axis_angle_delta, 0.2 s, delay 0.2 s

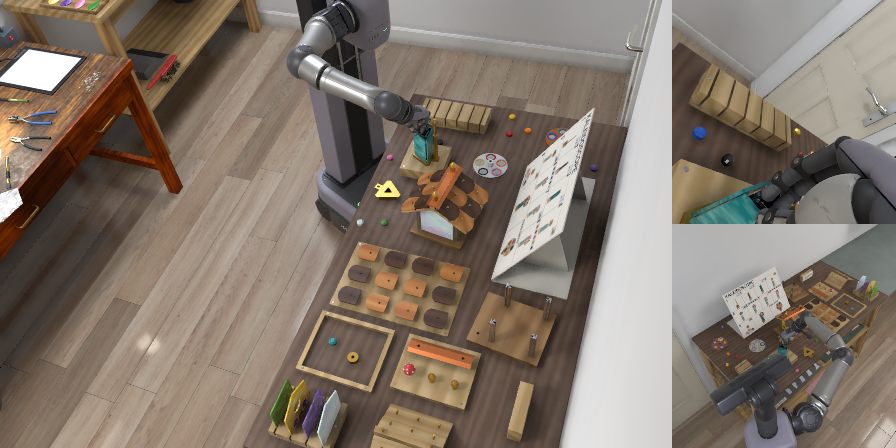R 513 -227 151, 1 5 -100, 6 100 5, 4, tips 12 31 105, 19 48 105, 5 48 105, -8 35 48. Base. Camera 1560 -1228 1527, -54 34 -77, 66 74 -13

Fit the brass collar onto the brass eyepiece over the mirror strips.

gripper: 1.4; thumb: 0.0 -0.6 0.0; index: 0.0 0.5 0.0; middle: 0.1 0.4 0.0; ring: 0.0 -0.1 0.5
base: 0.0 0.0 0.0
